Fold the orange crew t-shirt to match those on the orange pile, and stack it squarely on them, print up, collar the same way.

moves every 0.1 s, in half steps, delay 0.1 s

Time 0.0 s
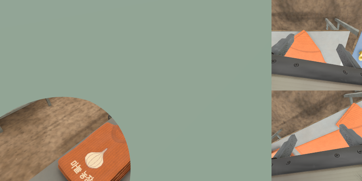C535 R489622527500600500581500559110e422583550 L539629583500600500581500559110e557588651

hold
B500500497
B500500490
B500500480
R498500500 B500500470
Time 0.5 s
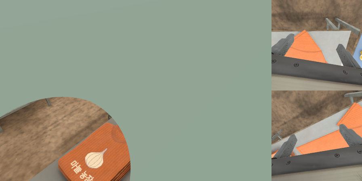C535 R485622526500600500583500556110e420583551 L537629580500600500583500556110e557588648

B500500460
L499500498 B500500451
B500500444
R498500500 B500500438
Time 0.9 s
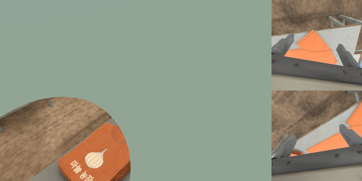C535 R469622523500600500590500543110e407583557 L528629569500600500590500544110e557588633

B500500432
B500500427
B500500423
B500500421
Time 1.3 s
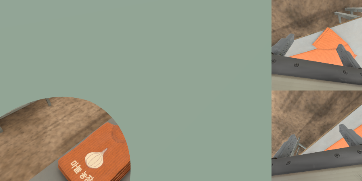C535 R443622522500600500597500523110e391583570 L511629554500600500597500523110e554588611

B500500421
B500500422
B500500424
B500500427
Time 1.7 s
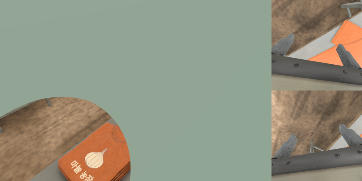C535 R415622529500600500600500499110e376583587 L489629543500600500600500499110e544588588

B500500431
B500500437
B500500444
B500500452
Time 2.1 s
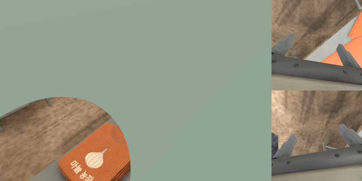C535 R395622538500600500598500479110e367583603 L470629538500600500598500479110e533588571

B500500460
B500500469
L502500500 B500500479
R502500499 B500500489
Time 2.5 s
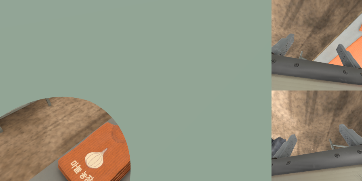C535 R385622545500600500595500469110e364583612 L460629537500600500595500470110e526588564

B503500497
B511500500
B522500501
B533500500
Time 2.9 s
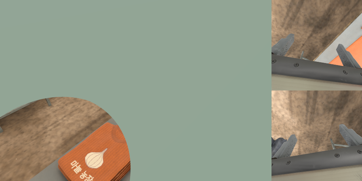C535 R383621541500600500595500469110e363583608 L458629533500600500595500469110e524588559

B543500500
B552500500
B558500500
B562500499
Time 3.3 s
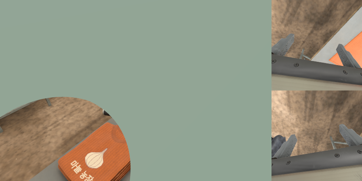C535 R377622520500600500595500469110e356583587 L451629512500600500595500469110e517588538

B564500499
B565500500
B563500500
B558500500
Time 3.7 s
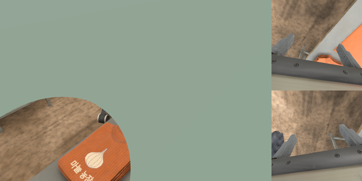C535 R367622493500600500595500469110e347583560 L442629485500600500595500469110e508588511

B551500500
B543500500
B534500500
B524500500
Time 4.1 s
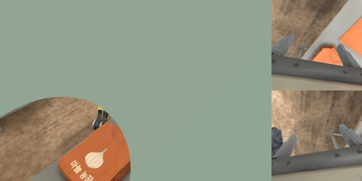C535 R361622474500600500595500469110e341583541 L436629466500600501595500469110e502588492

B513500500
B503500502
B499500508
B499500516
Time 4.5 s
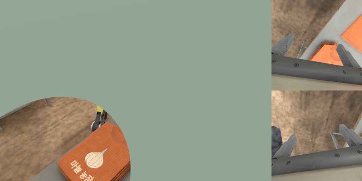C535 R361622471500600500595500470110e340583537 L436629463500600500595500470110e502588490

B500500525
R500500498 L502500499 B501500533
R502500499 B501500541
L502500500 B500500548
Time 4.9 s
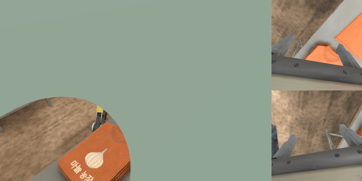C535 R371622464500600500598500479110e344583529 L446629464500600500598500479110e509588497

B500500555
B500500561
B500500566
B500500571
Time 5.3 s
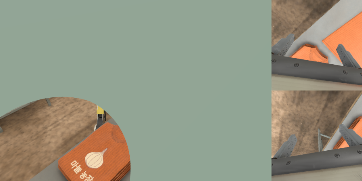C535 R390622455500600500600500497110e352584513 L464629469500600500600500498110e520588513

R502500500 L502500500 B500500575
B500500577
B500500579
B500500581
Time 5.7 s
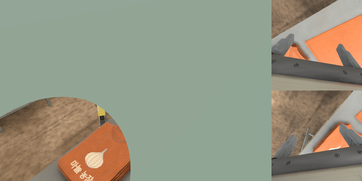C535 R417622448500600500598500521110e366583496 L486629480500600500598500521110e530588535

B500500581
B500500580
B500500578
B500500576
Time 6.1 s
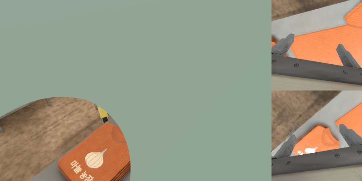C535 R446622449500600500590500544110e385583482 L505629496500600500589500545110e534588561

B500500573
B500500568
B500500563
B500500558
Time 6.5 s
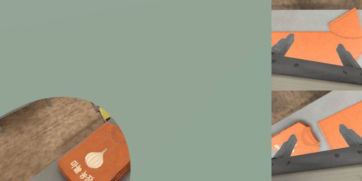C535 R470622455500600500578500562110e403583475 L518629513500600500578500563110e532588583

B500500551
R498498500 B500500544
L499500498 B500500536
B500500529
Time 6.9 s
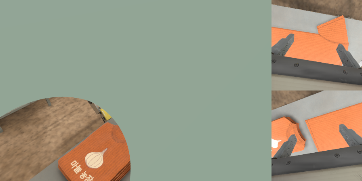C535 R485622461500600500569500573110e416583472 L524629526500600500568500573110e528588596

B500500521
B500500512
R499502498
hold
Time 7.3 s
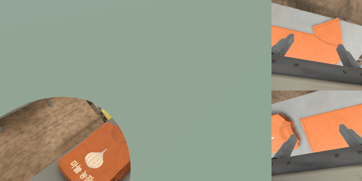C535 R489622464500600500566500576110e419583471 L525629530500600500565500576110e527588600

hold
L500500500
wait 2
R497502493500508500460e500506492 L503500505500492500460
R496502489500516500460e497512485 L506502508500484500460
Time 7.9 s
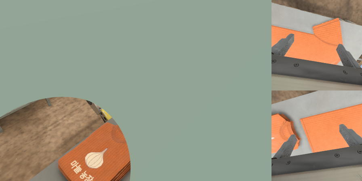C535 R489622463500600500567500574108e419584470 L525629530500600500564500577105e527588601

R494506482500524500460 L510506511500476500460
R494510480500530500473 L511508513500470500482
R494514480500532500500 L513512515500468500500
R492518480500532500500 L511516515500468500500
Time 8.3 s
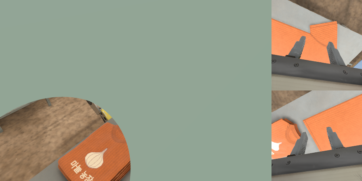C535 R488624459500600500581500558050e418585468 L528631533500600500546500589056e527588604

R493524478500530500500 L511520515500470500500
R494526480500530500500e491514479 L511522513500470500500
R494530480500532500500e491516477 L511526513500468500500e513514515
R494534480500532500500e491518479 L511530513500468500500e515518516
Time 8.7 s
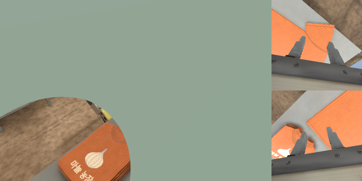C535 R486630454500600500593500537050e416588464 L530636536500600500523500597056e529590607

R494536482500530500500e491520477 L511532513500470500500e515520514
R494540482500530500500e491518479 L509534513500470500500e517522514
R494542480500532500500e491518479 L509536513500470500500e515520514
R496544483500532500500e491522477 L510540511500468500500
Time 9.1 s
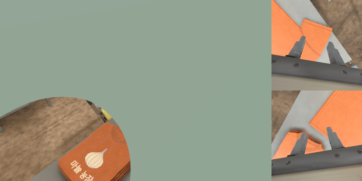C535 R485639450500600500599500514050e414592460 L533643538500600500500500600056e532594610

R496548483500530500500e492522480 L510542511500468500500e513520513
R494550482500530500500e492524480 L510542511500470500500e518528512
R495550485500532500500e491528477 L510544511500470500500
R495552485500532500500e494532474 L508546510500470500500
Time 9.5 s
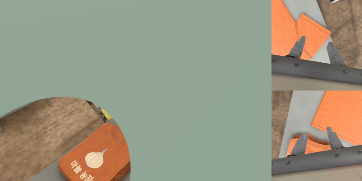C535 R484649446500600500599500490050e412598455 L535653541500600500476500597056e535599613

R495554485500530500500e493534476 L508548510500470500500e514524511
R495554485500530500500 L508550510500468500500e520534511
R497554485500532500500 L508550510500468500500
R495556485500532500500e494532480 L508550510500470500500
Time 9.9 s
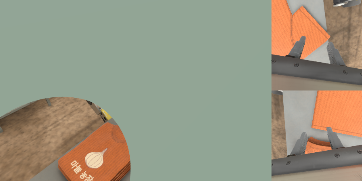C535 R483661443500600500594500466050e411603451 L537664543500600500454500589056e538605615

R495558485500530500500e495536478 L508550510500470500500e512526509
R495560485500530500500e497530485 L508552508498468500500e517534508
R497566487500530500500e498534483 L508560508500470500500e517536506
R497572487500530500500e498540481 L508564508500472500500e518540504
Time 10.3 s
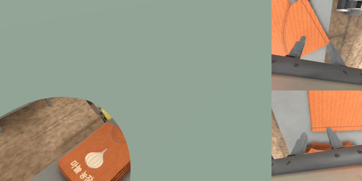C535 R482675440500600500583500445050e411611446 L538676545500600500434500575056e541611617

R498564489500524500500 L505558505500476500500e514534503
R497546493498516500500 L503544505500482500500
R499524496 L501522502
R500508498500502500500 L500506500
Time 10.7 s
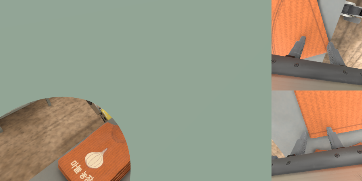C535 R481686438500600500576500434050e411616445 L539686546500600500425500566056e543616617

R500500500
hold
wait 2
R500504500 L502504500
R502510499 L502510499
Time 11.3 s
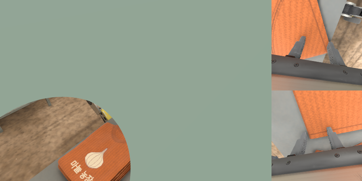C535 R481686438500600500575500434050e411616444 L539686546500600500425500566056e543616617

R503512497500500498500 L503512497
R505510497 L505510497500498498500
R502506499 L502508499
L500506500
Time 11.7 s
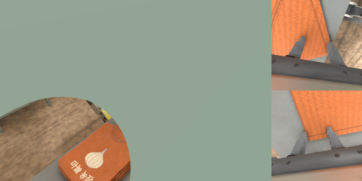C535 R482688437501600500575500434050e412617444 L540688545501600500424500565056e544617616

L500504500
R500502500 L500504500
L500504500
R500502500 L500504500
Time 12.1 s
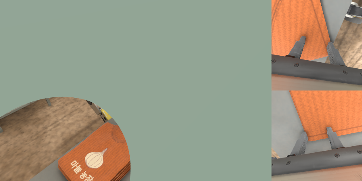C535 R482688437501600500575500434050e412618444 L540689545501600500424500565056e544617615

R500502500 L500506500
L500506500
R500502500 L500504500
hold
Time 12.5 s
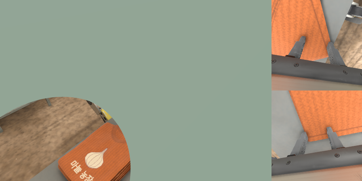C535 R482689437501600500575500434050e412618444 L540690545501600500424500565056e544618615

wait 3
R500502500 L500504500
R500504500
L500506500
R500502500
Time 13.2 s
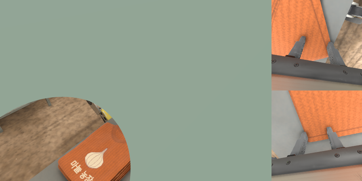C535 R482690437501600500575500434050e412618444 L540690545501600500424500565056e544618615

R500504500
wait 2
R502502500
R502504499
R500504498
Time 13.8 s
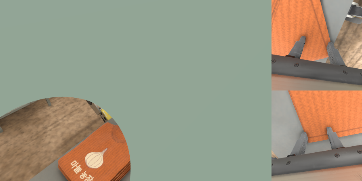C535 R482690437501600500575499434050e412618444 L540690545500600501424500565056e544618615

R500504500
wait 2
R500506500502500500493 L500506500498500500493
Le503510505
L502506500500500500493
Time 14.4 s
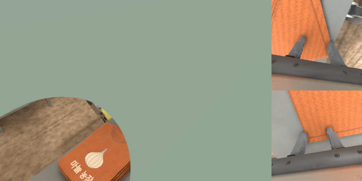C535 R482690437501600500575499434043e412618444 L540690545500600500424500565049e545618616

R500508500500500502493
L502506500500500500493
R498506501500500502493
L502506500500500500493
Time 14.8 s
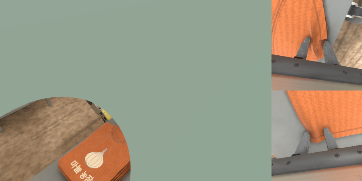C535 R482690437501600500575499434029e412618444 L540690545500600500424500565035e545619615

R498508500502500500493
L500506500500500498493
R498508500501500502493
L502506500500500500493
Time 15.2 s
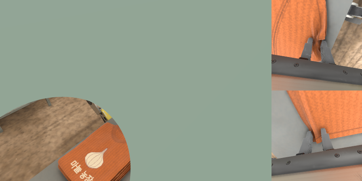C535 R482690437501600500575499434016e412618444 L540690545501600500424500565022e545619615

R498508501501500502494
L500506500500500500494
R498508500500500500497
L500506500500500500497
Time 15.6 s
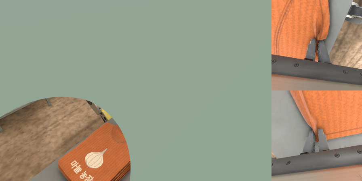C535 R482690437501600500575499434005e412618444 L540690545500600500424500566008e545619615

R498508500501500502497
L502506500500500500497
hold
hold
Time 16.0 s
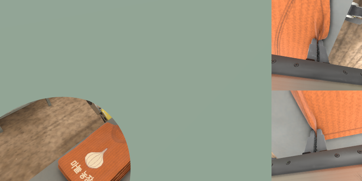C535 R482690437501600500575499434004e412618444 L540690545500600500425500566004e545619616

L500506500500500500504
R495504503500500502504 L500500502
R492498506 L497490505
R487492509 L492476506
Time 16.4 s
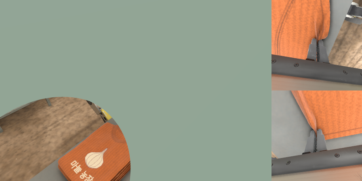C535 R482690438500600500575500434004e411618444 L540690546500600500425500566004e544619616

R483484512 L490464508
R482480514 L487460511502500500500
R479480518 L485462513
R479482520 L482464514
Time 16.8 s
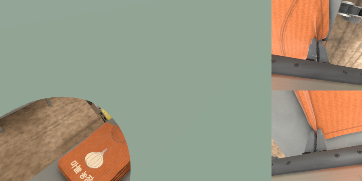C535 R478686441500600500575500434004e407616444 L537681548500600500425500566004e543617619

R477484519 L482464516
R475484521 L479464518
R472486524501500502500 L479466518
R472486524 L479466520
